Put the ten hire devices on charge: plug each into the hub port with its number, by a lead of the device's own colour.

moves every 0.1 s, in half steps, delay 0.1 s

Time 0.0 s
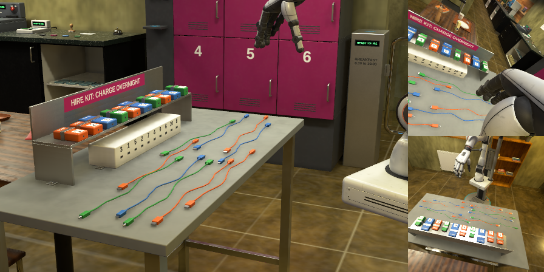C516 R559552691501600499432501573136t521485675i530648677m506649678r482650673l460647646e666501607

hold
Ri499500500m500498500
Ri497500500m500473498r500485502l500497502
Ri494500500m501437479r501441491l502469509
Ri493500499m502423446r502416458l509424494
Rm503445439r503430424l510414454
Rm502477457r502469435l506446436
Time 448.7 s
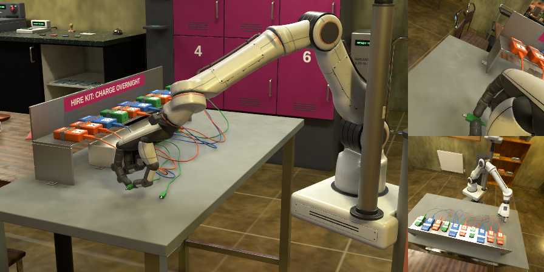C516 R456635599489598485418500557000t524552654i526580657m509564587r486561578l468560571e579536636

R627490520500538497500t504523488i505477486m500500501r500500501
R625490532500540497500t504526486i505475484
R620490542502542496500t504525486i504475483
R617488552501544494500
R612484561501546494500
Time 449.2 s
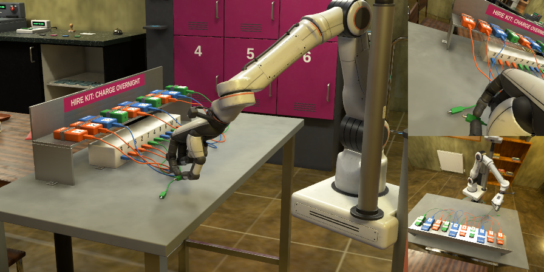C516 R489631607483598490444499583000t523553654i526581658m509564588r486561579l468560572e599527641

R607482569501548494500
R601480578501550494500
R592478585502548496500
R580476593502546496500
R572474601501544494500
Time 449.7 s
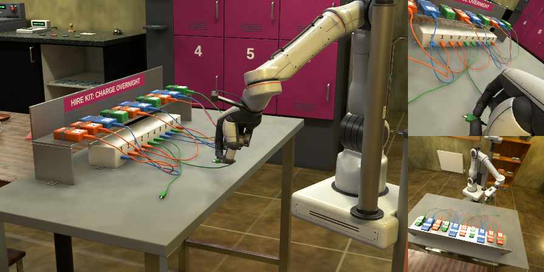C516 R513626625481598496480500598000t523553654i526581658m509564588r486561579l468560572e615523651

R562474608501542494500
R551472611502538496500
R540472616503536498500
R529470621503532498500
R517470625503528498500
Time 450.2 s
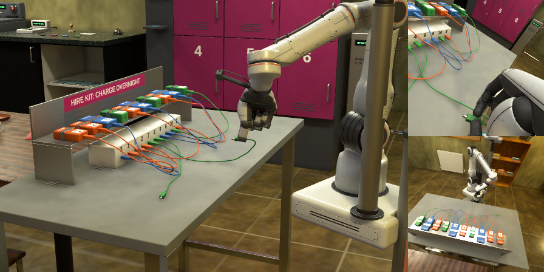C516 R530618657482598502519501598000t523553654i526581658m509564588r486561579l468560572e630524659

R506468626503522498500
R492470623503518498500
R481470621504514499500
R468472621504510499500
R455472617504508499500
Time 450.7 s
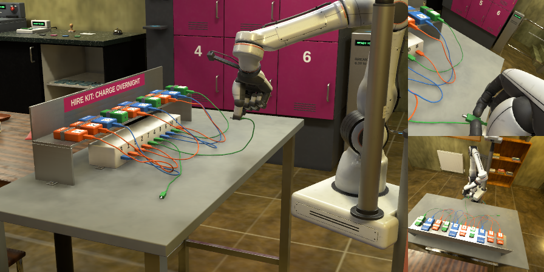C516 R528611690484599504535502594000t523553654i526581658m509564588r486561579l468560572e633524655

R439474611
R426476604506504501500
R415480594
R405482584
R398486577
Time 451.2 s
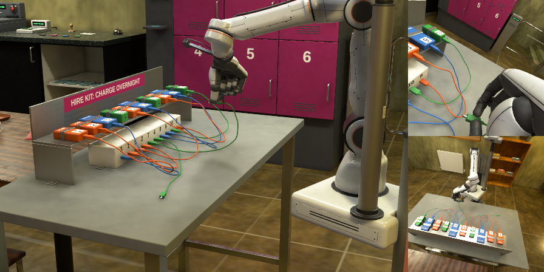C516 R512605715485599505539501592000t523553654i526581658m509564588r486561579l468560572e612524656

R395490574
R396498568
R400510563
R412526552502500503500
R432540538
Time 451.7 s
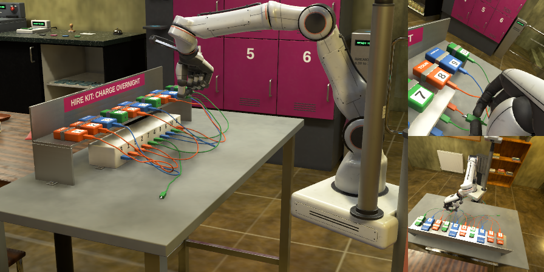C516 R482605735486599506539500592000t523553654i526581658m509564588r486561579l468560572e583532666

R451540525
R466526517t506525486
R478510511
R493502505
Rt505521489i504478486r500501499
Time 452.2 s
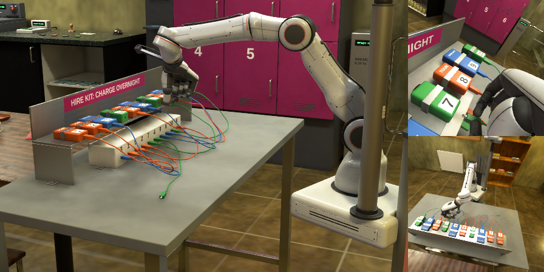C516 R471612740485599507539500592000t524553654i526581658m509564588r486561579l468560572e570540671

Rt504517491i503482488m500501498r500502498l500501499
Rt504513494i502486492l500501498
Rt503511495i501488493m500500499r500500499l501500499
Ri499488493m500499501r500499500l501499501
hold
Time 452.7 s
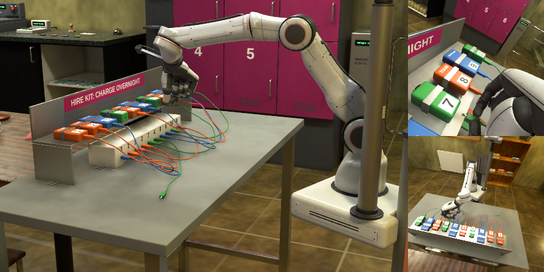C516 R471613740485599507539500592000t525552655i527580657m509565587r486562577l468561570e570540671

hold
hold
hold
Rm500500501r499500501
hold
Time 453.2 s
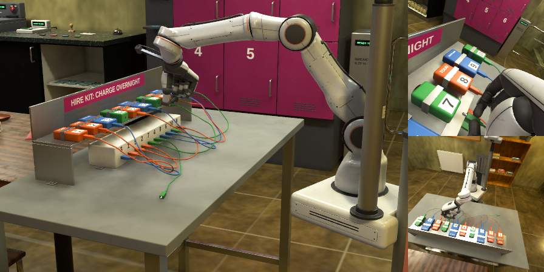C516 R471613740485599507539500592000t526552655i526580657m509564588r486562578l468560571e570540671

hold
hold
R495494496502502499500
R487494492502504499500
R487496495t501514493i502487493
R492498503502502499500t502516491i503485491
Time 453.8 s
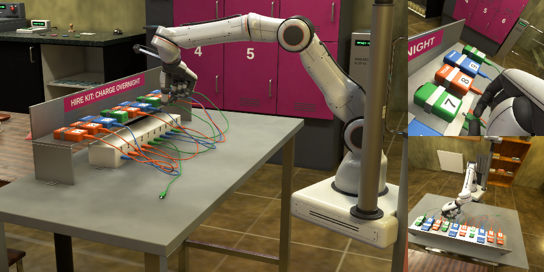C516 R469612740485599508540499592000t526552655i526580657m509564589r485561579l468560572e568541671

R496498505t502519490i504482490
R497498502t502515492i503486492m500500499r500500499
R497496502t501512494i502488494
R497498502
Rt501514493i502487493m500500501
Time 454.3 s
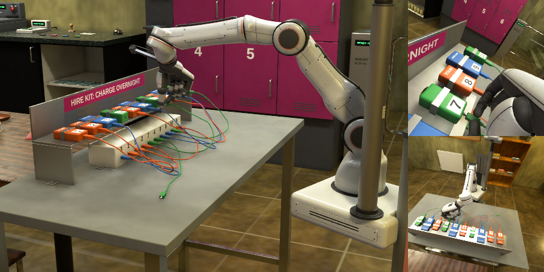C516 R467612740486599508541498591000t525552655i526580657m509564588r485561579l468560572e566544671

Rt502516492i503485491
Rt503519490i504482489r500500501
Rt503521488i504480487
Rt504524487i505478486
Rt504526485i505475484
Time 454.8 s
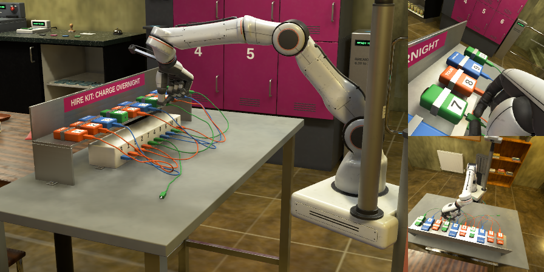C516 R467612740486599509541498591000t524552655i526580657m509564589r485561579l468560572e566544672

R498500501500504503500
R496500501501508504500
R494500502502510506500i505475483
R493500500502510506500
R493500500502510503500
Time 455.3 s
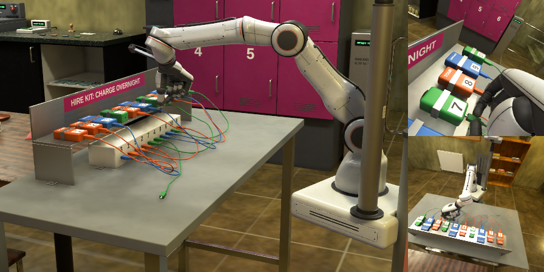C516 R466612741484598510545499589000t523553655i526581658m509564589r486561579l468560572e565545672

R491500501502508503500
R490500503502508503500
R490500503501508504500
R494500502501506504500
R497500500501502502500
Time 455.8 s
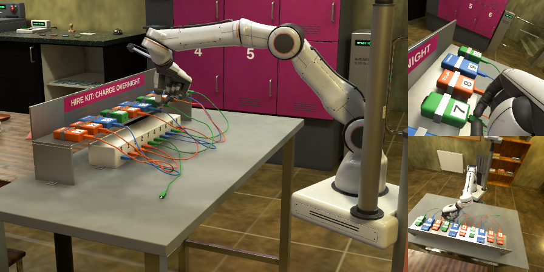C516 R464612741481597513553499585000t521553654i526581658m509564589r486561579l468560572e562547672

hold
hold
hold
R500500500t506519490i504480487
R503500500t502507497i501493496
Rt499499500i499500500
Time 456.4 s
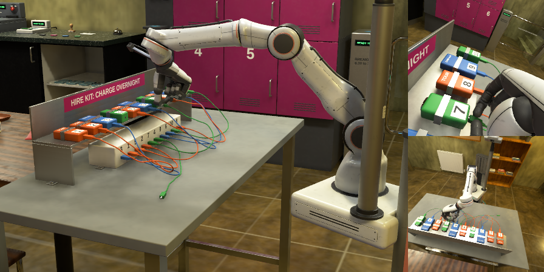C516 R464612741480597514555499584000t522553654i527581658m509564589r486561579l468560572e562547672

Rt499498500i499502500
Rt500497500i499502500
R506500498499498498500t500497500i499503500
R519498492497488495500t500496500i499505500
R532496487495478493500t500498500
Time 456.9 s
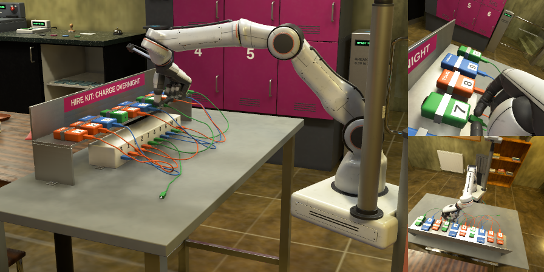C516 R464613741481597513553499585003t521550654i525584658m509564589r486561579l468560572e562547672

R535494487495478493500t501499500m500499505r500498503l501498503
R529498489497482495500t502500500i500500499m500498510r500496505l500499505
R520502493498490497500t502500501i500499499m500497511r500497510l501497508
R512500496499496498500t502500500m500499510l501499504
Rm500500503r500500506l501500503
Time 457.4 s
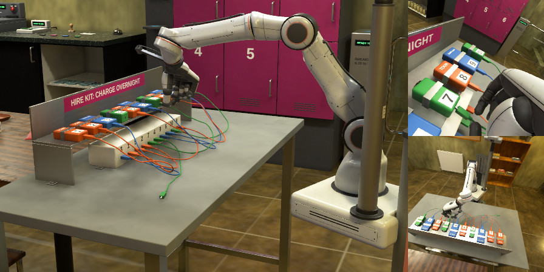C516 R471613738484598507539500592005t523548654i525587657m509562598r486558585l468558577e571539670

Rt501500500m500500503r500500503l501500502
R503498500m499500503r500500503
Rr500500503l500500502
Rt500502500i500496499l501499504
R503500500t501504500i501494499m500501501
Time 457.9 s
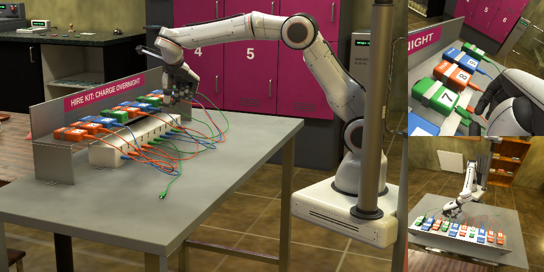C516 R472613738484599507539500592004t524548654i525587657m509561605r486557593l469557582e572539670

Ri501494500
Rt500503500i501495500
Rt500503500i501495500
Ri500495500
Rt500503500i500495500
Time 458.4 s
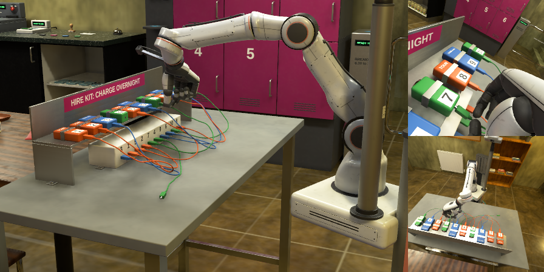C516 R472613738484599507539500592000t525553655i527579657m509562605r486557594l470556585e572539670

R500496500t500504500i500496500
R497494502t500504500
R495494503t500504500
R495496503t500504497i501493496m500500499r500500498l500500499
R495496503t501507495i502490494m500499495r500500496l501500496
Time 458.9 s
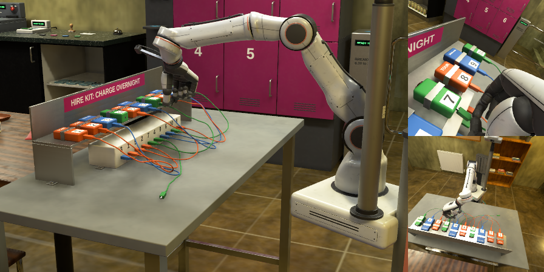C516 R470612738485599507539500592000t525558655i526576658m509562605r486557594l470556585e571540670

R495496503t501507495i502490494r500500496
R493496505t502509495i502489493m500500495r500500496l501501496
R492496506t502507497i502491495m500500495r500500496l500501496
Rt501503499i501494497m500501497r500501496
R491494504t501501500i501496499m500501499r500501499l500500499
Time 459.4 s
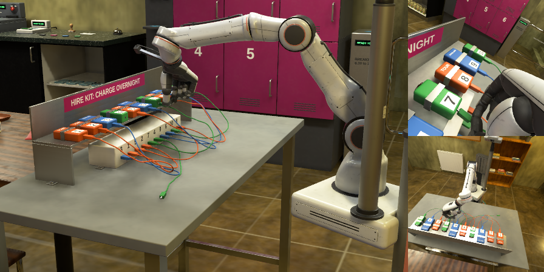C516 R470613739485599507539500592000t524558653i527574656m509561598r486557587l470557578e570541671

Ri501496498m500500502r500501501l500500502
R491496504r500500502
Rm500500503r500500502
R490496507l501499501
R490494510
R489494508
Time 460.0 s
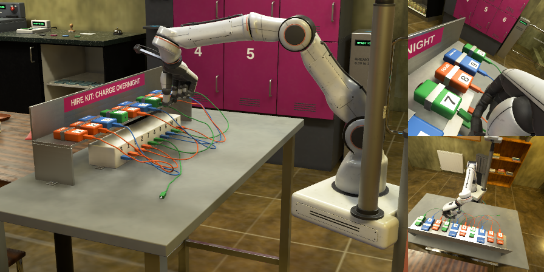C516 R470612739485599507540500592000t524558654i526575657m509562600r486558589l469557580e570541671

R485496506
Rt501503499i501494497
hold
Rt501504499i501493497m500500499
Rt501505498i501492496r500500499
Ri502492496l500501499
Rt502505497i502491495m500500499
Rt502506497r500500499
R488500504i502490495l501500499
Rt502507497m500500499r500501499
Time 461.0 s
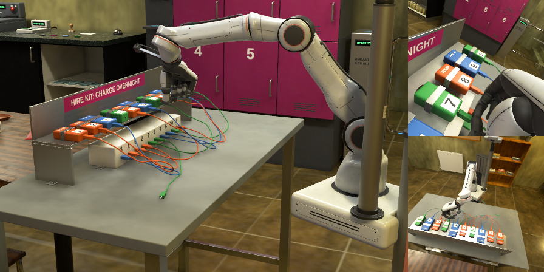C516 R470612740484599507540500592000t524559653i527575657m509562599r486558588l470557579e569541671

R486500505i502489495
R483500504t502508496i502489494m500500498r499501499
Ri502488494r499500499l500500499
R483500504t502509496
Ri502487493r500500499
Rt502510495m499500499r500501499
R486500505
R494500502t502505497i502492495m500500501r500500501l501500501
R502500499t501496500i500502498m500500503r500500503l501499503
R503500498t501491502i499509500m500501506r500501505l501498504
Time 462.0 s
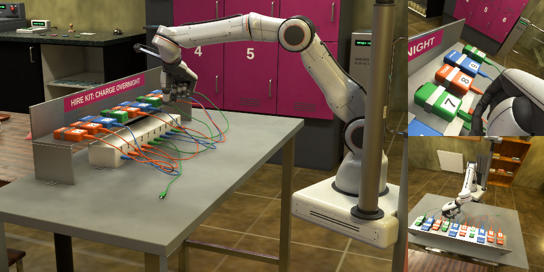C516 R470612740484598507539500592000t524559653i526575657m509562596r486559586l469557578e569541671

Rt500491502r500501504l501498504
Rt500492502i499507501m500500503r500500503l500500503
R502498499t501495501m500500503r500499502l500500502
R503494498t500498500l500501502
R508482497t500497500i499503500m500500502r500499501
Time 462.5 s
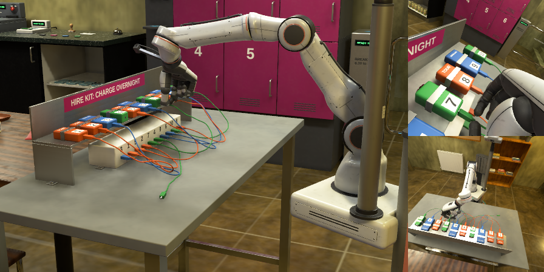C516 R469612739484599507539500592003t524549655i525584657m509562603r486559592l470555584e570540671

R514468492m500499501r500499501
R527458476500494500500r500499501
R537456452500486500500i500501500
R532468421500470500500
R518488394500458500500
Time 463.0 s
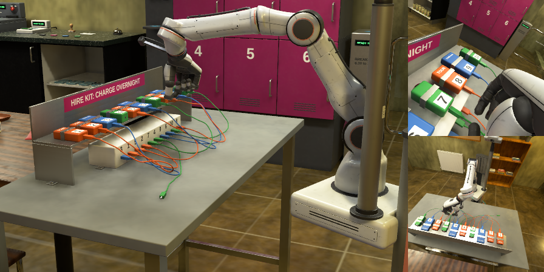C516 R473605736484599506536500593007t524546655i525587657m509562605r486557593l470556585e577535667

R510500383500452500500
R506502381500450500500
R506502381497450500500
R505504382497450500500
R502506381497448500500
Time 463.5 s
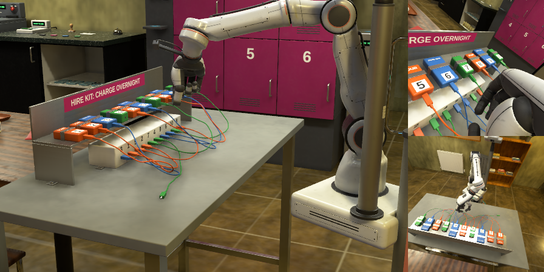C516 R477604703483599499491499600007t524546655i525587657m509562605r486557594l470556585e598526657

R500506382498448501500
R499508384498448501500
R499508381497448500500
R497510382496450501500
R496512383496450501500
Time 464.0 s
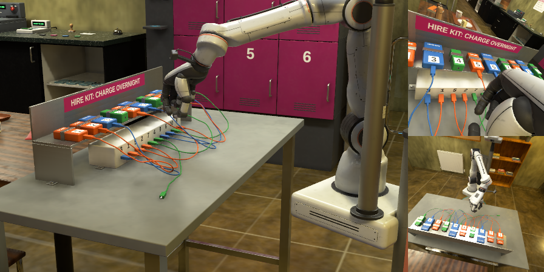C516 R477606670486599492445499584007t524546655i525587657m509562605r486557594l470556585e610524654

R499516384496448501500
R497522385497448500500
R495528386497450500500
R495536386496452501500
R497548395496454501500
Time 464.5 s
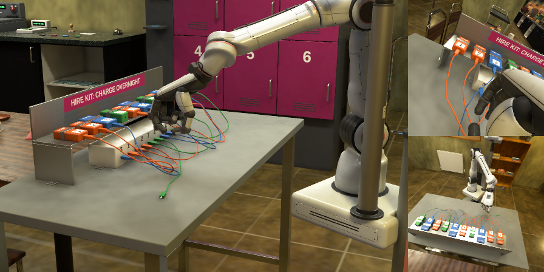C516 R476611641492599487415500553007t524546655i525587657m509562605r486557594l470556585e611524653

R498560404496458501500
R497570423496466501500
R497572448497478502500
R498562472497488502500
R499544488
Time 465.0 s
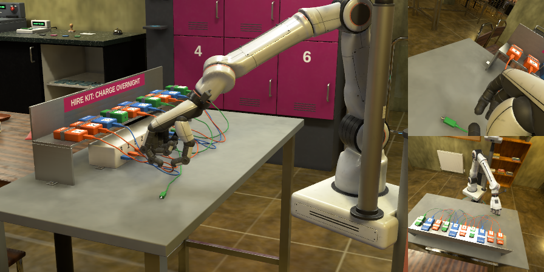C516 R476629614498599484401501517007t524546655i525587657m509562605r486557594l470556585e602525650

R500522500498498501500
hold
R500498503
hold
hold
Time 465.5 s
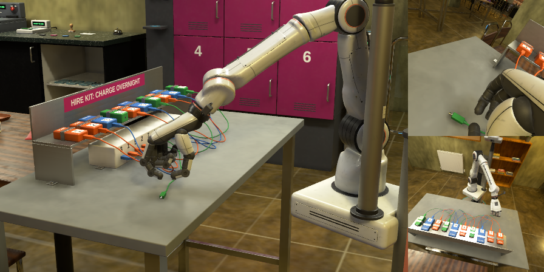C516 R475635613498599483401500515007t524546655i525587657m509562605r486557594l470556585e600526649

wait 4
R498502494
R497508485
R494514475
R494520470
R495530479
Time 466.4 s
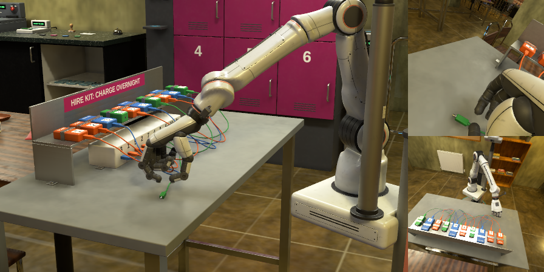C516 R474637610498599483401501515007t524546655i525587657m509562605r486557594l470556585e597526648

R499536491498502501500
R500530497
R502522499
R503510500
hold
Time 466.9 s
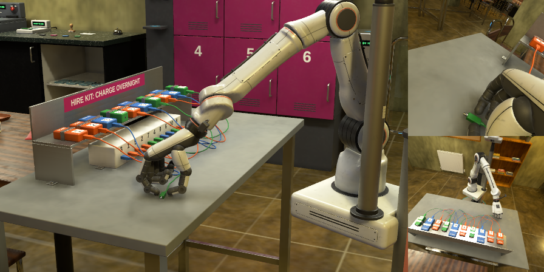C516 R473645606498598483401500516007t524546655i525587657m509562605r486557594l470556585e592528645

hold
Rt500503500i500497500
Rt500505500i500495500
hold
Ri501495500
Rt500498500i500499500
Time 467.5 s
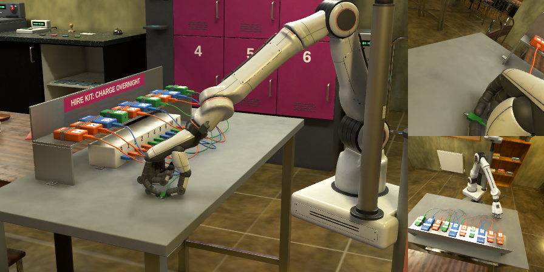C516 R474645606497598483401500516001t524550654i525583657m509562605r486557594l470556585e592528645

Rt501507497i502492496m500500498r500500498l500500498
R501500502t502517491i503484490m500500496r500500496l501500496
Rt504524487i505478486m500500495r500500496
Rt503523488m500500495r500500496l501501496
Ri504478487m500500495r500500496l501501496
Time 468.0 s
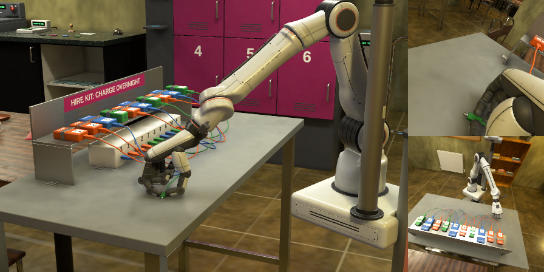C516 R474645607497598483401500516000t525552653i526581656m509562601r486557590l470556582e592528645

Rt503518491i504482490m500500496r500500496
Rt502514494i503486493m500500496r500501496l500501497
Rt501510496i501489495m500500496r500501496l500501497
R501496502m500500496r499501496l500501497
R504486502m500500496r499501496l500501497
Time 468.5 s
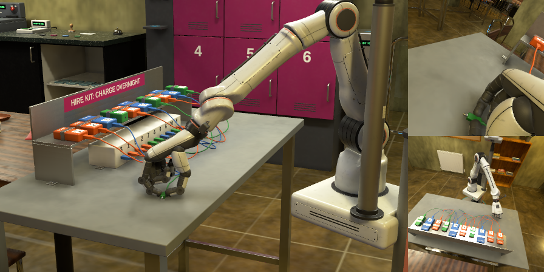C516 R473645607497598483401500516000t525552654i526581656m509562594r486558584l470558576e592528645

R508472504500504500500
R522460507500514500500m500502498r500502498l500501498
R539454514500526500500t502512494i502488493r500502499
R556452527500542500500m500502499r500502499
R568454540500554497500t502514493i503486492r499502499
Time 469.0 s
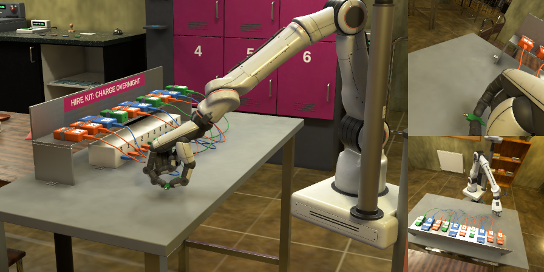C516 R476639608496598483403500523000t524552654i526581657m509563590r486559580l469559573e600526647

R572454554502564499500t503517491i504483490
R570456561502568499500t503519490i504481489
R559456563500568497500t503521489i502479487
R547456567502570496500t503524487i500477485
R528454571502570496500t505524487
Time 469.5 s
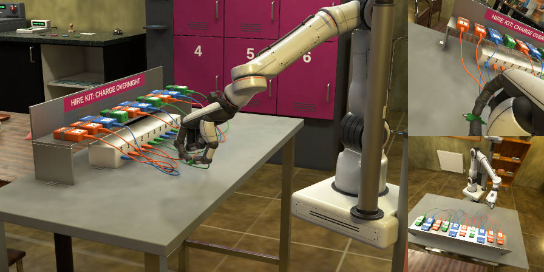C516 R495625623485598487434500575000t524552654i527580657m509564589r485561579l469559572e615523652

R513452574502570496500
R493452581501568494500
R474452584502568496500
R450456589502562496500
R430460591502554496500
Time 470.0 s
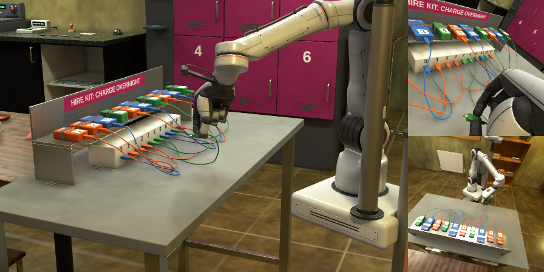C516 R496612644482598498492501600000t523552654i527581657m509564589r485561579l469559572e608524650

R411468590503542498500
R404478582503532500500
R400484580503526500500
R398490577501520502500
R399502572501516502500
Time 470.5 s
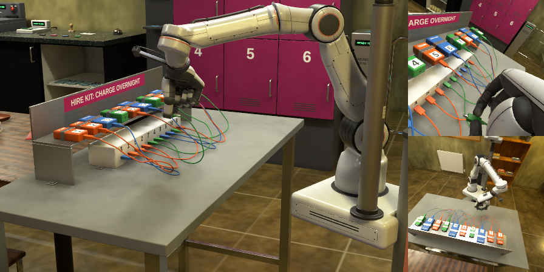C516 R473604666484599505529500596000t523552654i527581657m509564589r485561579l469559572e580533647

R406514564501514502500
R423532547
R440544533502502503500
R456536521
R469520515
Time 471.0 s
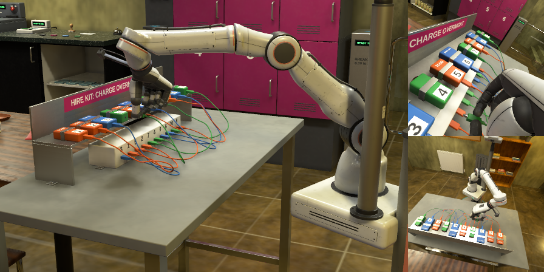C516 R450609681486599507539499592000t523552654i527581657m509564589r485561579l469559572e554552650

R484508509
Rt506523487i504478485
Rt506520489i504480487m500500499
Rt505516492i503484490m500501498r500501498l500501499
Rt504512494i503488493l500501498
